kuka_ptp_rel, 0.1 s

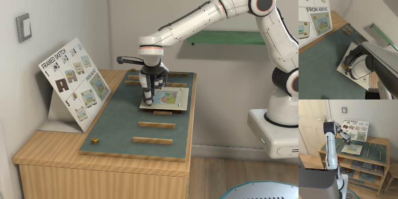R joints -9 24 92 -65 94 91, 626 -50 72, 0 -1 -100, -14 -99 1, 12, tips 15 50 175, 34 82 178, 8 84 178, -14 58 81, -31 59 73. Torso joints 380. Base. Camera 709 1332 664, -6 -92 -39, -100 7 -1

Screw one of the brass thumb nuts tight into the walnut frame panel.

PTP_REL {A1 0.33, A2 1.56, A3 -2.42, A4 -0.15, A5 3.74, A6 0.67}
GRIP(0.6)
SET_thumb({thumb_x 1.0, thumb_y 0.1, thumb_z -0.1})
